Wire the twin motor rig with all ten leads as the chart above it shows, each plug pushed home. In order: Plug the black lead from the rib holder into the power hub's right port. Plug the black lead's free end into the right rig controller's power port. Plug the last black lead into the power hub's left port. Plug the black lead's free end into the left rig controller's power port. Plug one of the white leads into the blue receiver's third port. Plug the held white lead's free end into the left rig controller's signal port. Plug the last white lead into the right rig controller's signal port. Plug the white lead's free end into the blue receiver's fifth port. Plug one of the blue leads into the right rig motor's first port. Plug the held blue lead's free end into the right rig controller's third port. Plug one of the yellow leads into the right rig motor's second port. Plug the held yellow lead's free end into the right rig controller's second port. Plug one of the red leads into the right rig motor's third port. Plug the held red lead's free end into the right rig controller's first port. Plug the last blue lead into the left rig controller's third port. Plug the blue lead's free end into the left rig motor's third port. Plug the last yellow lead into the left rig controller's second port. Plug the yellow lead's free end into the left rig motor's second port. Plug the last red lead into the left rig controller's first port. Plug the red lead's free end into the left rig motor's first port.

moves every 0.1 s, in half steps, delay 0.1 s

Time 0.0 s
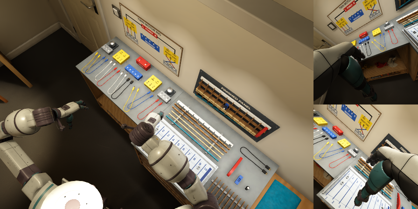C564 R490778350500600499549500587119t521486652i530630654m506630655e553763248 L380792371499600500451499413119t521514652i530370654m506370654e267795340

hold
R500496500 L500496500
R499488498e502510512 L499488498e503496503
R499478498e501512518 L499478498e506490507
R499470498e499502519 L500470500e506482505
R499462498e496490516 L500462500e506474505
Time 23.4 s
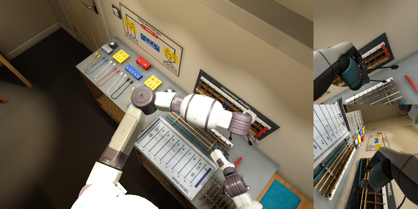C564 R588799325545566560428486568013t522535653i523582654m508554593e624772170 L605764347499600499431499428000t524451634i527434636m509444578e482733370

B498522500
B498524499
B498525499
B498526500
B498528500
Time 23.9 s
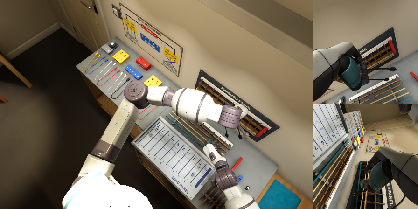C564 R578799333545566560428486568013t522535653i523582654m508554593e614772178 L596764355499600499431499428000t524451634i527434636m509444578e472733378

B498529500
B498530500
B498531500
B498532500
B497534500
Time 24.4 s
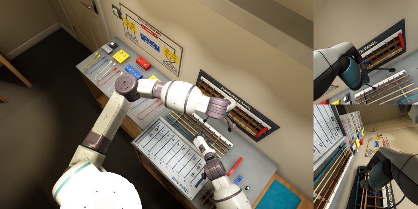C564 R565799344545566560428486568013t522535653i523582654m508554593e601772189 L583764365499600499431499428000t524451634i527434636m509444578e459733388

B497535500
B498535500
B498536500
B497537500
B497538499
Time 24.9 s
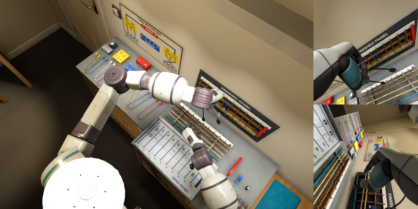C564 R551799356545566560428486568013t522535653i523582654m508554593e587772201 L568764378499600499431499428000t524451634i527434636m509444578e444733401

B497539500
B497539500
B497539500
B497540499
B497541500
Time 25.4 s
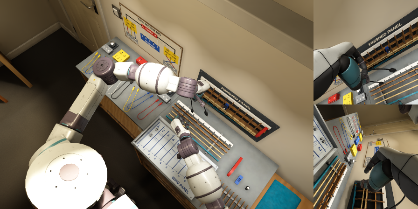C564 R534799369545566560428486568013t522535653i523582654m508554593e570772214 L552764391499600499431499428000t524451634i527434636m509444578e428733414

B497541500
B497541500
B497542500
B497542500
B497542500
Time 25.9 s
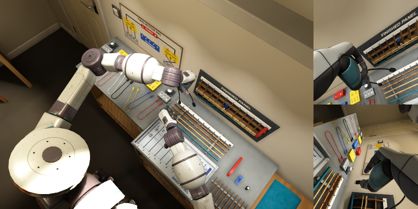C564 R517799384545566560428486568013t522535653i523582654m508554593e553772229 L535764405499600499431499428000t524451634i527434636m509444578e411733428

B497541499
B497541499
B497541500
B497542500
B497541500
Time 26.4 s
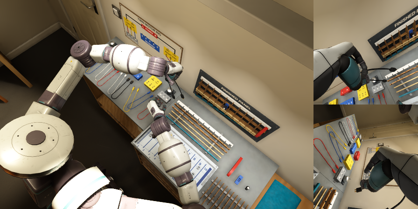C564 R500799398545566560428486569013t522535653i523582654m508554593e536772243 L518764419499600499431499428000t524451634i527434636m509444578e394733443

B497541500
B497540500
B497540500
B497539500
B497538500
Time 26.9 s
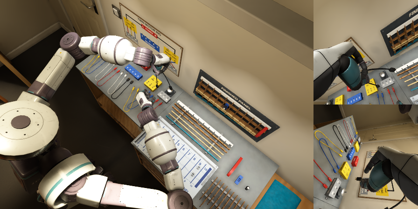C564 R483799412545566560428487569013t522535653i523582654m508554593e519772257 L501764433499600499431499428000t524451634i527434636m509444578e377733456

B498538500
B498537500
B497536499
B497535499
B498535500
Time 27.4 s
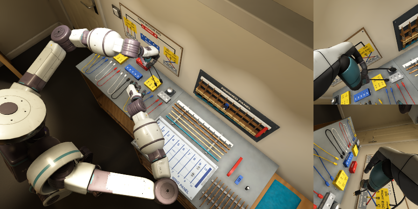C564 R468799424545566560429487569013t522535653i523582654m508554593e504772269 L486764446499600499431499428000t524451634i527434636m509444578e363733469

B498533500
B497532500
B497531500
B498530500
B498529500
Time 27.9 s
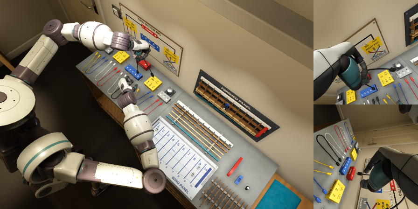C564 R455799435545566560429487569013t522535653i523582654m508554593e491772280 L473764457499600499431499428000t524451634i527434636m509444578e349733480

B498528500
B498526500
B499525500
B499523500
B498522500
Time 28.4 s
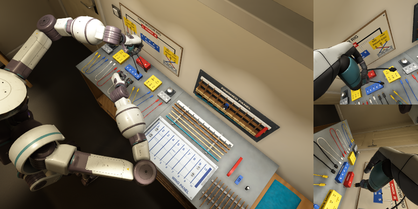C564 R444799444545566560429487569013t522535653i523582654m508554593e480772289 L462764466499600499431499428000t524451634i527434636m509444578e339733489

B498521500
B498519500
B499517500
B499516500
B499514499
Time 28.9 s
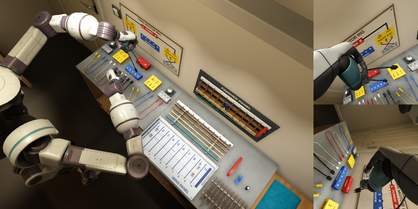C564 R437799451545566560429487569013t522535653i523582654m508554593e472772296 L455764472499600499431499428000t524451634i527434636m509444578e331733496

B499512499
B499511500
B499510500
B500508500
B500506500
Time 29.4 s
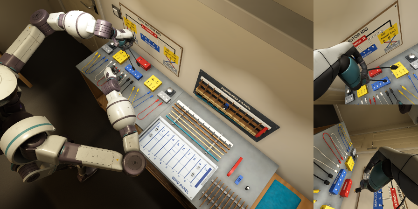C564 R432799454545566560429487569013t522535653i523582654m508554593e468772299 L450764476499600499430499428000t524451634i527434636m509444578e327733499

B500504500
hold
hold
hold
hold
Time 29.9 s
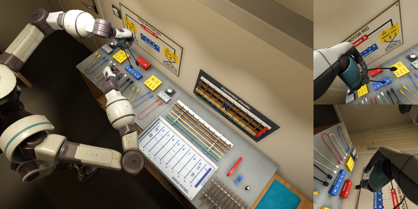C564 R432799455545566560429486569013t522535653i523582654m508554593e467772300 L450764476499600499430499428000t524451634i527434636m509444578e326733500

hold
hold
hold
hold
hold
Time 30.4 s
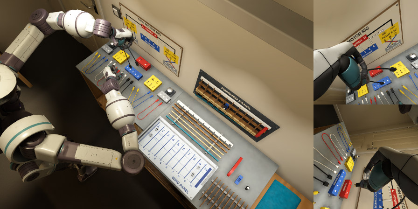C564 R432799455545566560429487569013t522535653i523582654m508554593e467772300 L450764476499600499430499428000t524451634i527434636m509444578e326733500

hold
hold
hold
hold
hold
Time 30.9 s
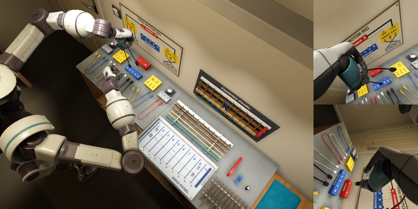C564 R432799455545566560429487569013t522535653i523582654m508554593e467772300 L450764476499600499430499428000t524451634i527434636m509444578e326733500

hold
hold
hold
hold
hold
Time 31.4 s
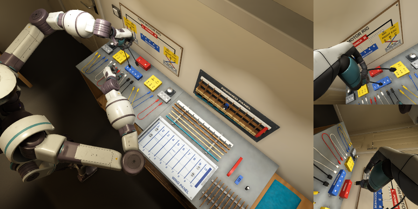C564 R432799455545566560429487569013t522535653i523582654m508554593e467772300 L450764476499600499430499428000t524451634i527434636m509444578e326733500

R507508515500502500500
R514516531498504499500
R523526548495504497500
R527530561495506497500
R531534568495506497500
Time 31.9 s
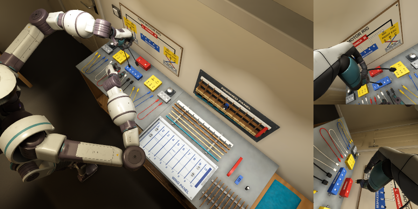C564 R436804464548567556431489571013t522535653i523582654m508554593e467775309 L450764476499600499430499428000t524451634i527434636m509444578e326733500

R531534568495506497500
R532528557497506497500
R528522544498504499500
R525516528
R520510519
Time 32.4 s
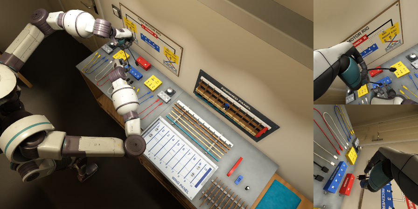C564 R444812478551569552433493574013t522535653i523582654m508554593e467779323 L450764476499600499430499428000t524451634i527434636m509444578e326733500

R513506509e501496504
Re501496502
hold
hold
Rt500504500i500498500
Rt500505500i500497500
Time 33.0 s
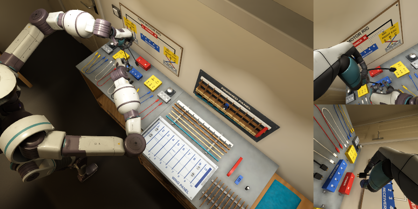C564 R446812479551568552433493574013t522535653i523582654m508554593e467778323 L450764476499600499430499428000t524451634i527434636m509444578e326733500

Ri500497500
Rt500504500i500496500
Rt499504500
Ri500496500
Rt500501500i500499500
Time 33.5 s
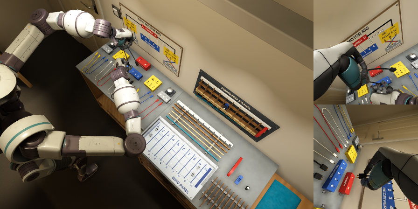C564 R446812479551568552433493574004t521541653i524577655m508554593e467778323 L450764476499600499430499428000t524451634i527434636m509444578e326733500

Rt501503499i501497499m500500499
Rt501507498i501494498m500500496
Rt501510497i501491497
Rm500500496
Ri501491498m500500496
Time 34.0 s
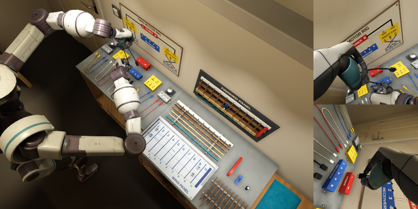C564 R446812479551568552433493574002t522543653i524575654m508555589e467778323 L450764476499600499430499428000t524451634i527434636m509444578e326733500

Rm500500496
Rm500500496
Rm500500496
hold
Rm500500496
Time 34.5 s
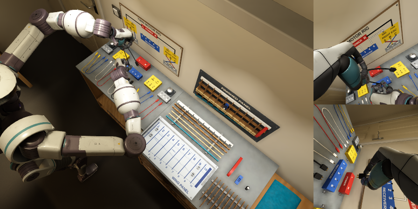C564 R446812479551568552433493574002t522543653i524575655m508555583e467778323 L450764476499600499430499428000t524451634i527434636m509444578e326733500

hold
Rm500501497
hold
hold
R512508511502500499500 L508514506496500501500
R526518524504498501500 L519528513493500504500
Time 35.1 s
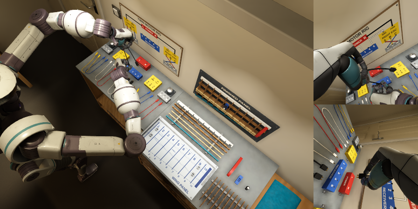C564 R446812479551568553433492574003t522543653i524575655m508556579e467779324 L450764476499600499430499428000t524451634i527434636m509444578e326733500

R543530539506496505500 L530550524490500507500
R557538552506496507500 L539562532486500508500
R566546562508496506500 L546576536482500510500
R570550567508494506500e498486551 L549580538480500510500e538538480
R572550566508494506500e498484557 L546576536481498508500e537532478
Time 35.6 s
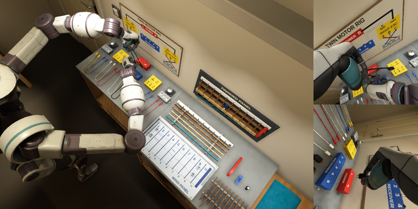C564 R459822492546567558431486571003t522543653i524575655m508556579e466778333 L459780483491599486431483429000t524451634i528434636m509444578e335743496

R570544560509496503500e488514556 L539564532485498507500
R554546547507498502500e480540546 L528550523489500505500
R538540535 L519532515492500502500
R524534524502500501500 L511514507
R515528516
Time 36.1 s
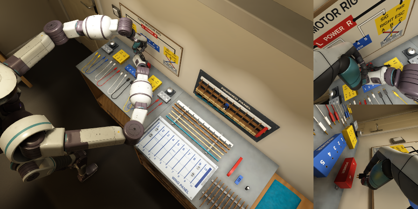C564 R473834506542566562430480568003t522543653i524575655m508556579e462785345 L467794489485595474433471432000t524451634i528434636m509444578e342748492

R509516508
hold
R500500500
hold
hold
